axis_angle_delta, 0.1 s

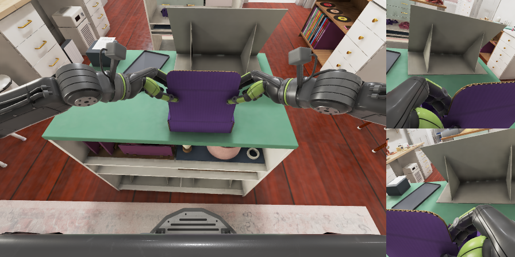R 431 -104 897, 2 76 -64, 100 -4 -2, 4, tips 14 35 124, 23 56 125, 6 52 125, -10 43 56, -22 42 51. L 436 50 899, -5 -77 -64, -100 5 2, 7, tips 15 -34 123, 23 -59 125, 6 -54 125, -10 -43 57, -21 -42 52. Base. Head 0 55. Camera 92 0 1227, 57 0 -82, 0 -100 0

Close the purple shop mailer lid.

right position: 1.1 0.0 -0.4; rotation: 0.03 1.00 0.00 8.3; gripper: 0.0; thumb: 0.0 0.4 -0.1; index: 0.0 0.0 0.0; middle: -0.1 -0.4 -0.2; ring: 0.0 -0.1 0.1; little: 0.1 -0.1 0.1
left position: 1.1 0.1 -0.3; rotation: 0.07 1.00 0.00 8.5; gripper: 0.0; thumb: 0.1 -0.5 -0.1; index: -0.1 0.2 -0.1; middle: 0.0 0.5 -0.2; ring: 0.0 0.0 -0.1; little: 0.0 0.0 -0.1
base: 0.0 0.0 0.0
head: 0.2 0.0
